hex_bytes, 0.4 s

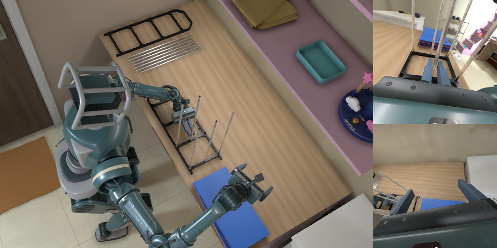R 356 1281 516, 58 57 58, 71 0 -71, 110. L 160 1660 888, 41 17 -90, -91 0 -41, 13. Base. Camera 1728, 7 87 49, 100 -8 0

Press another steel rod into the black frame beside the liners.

8008008008008008000007F47FC7A8800800800CCC800800800
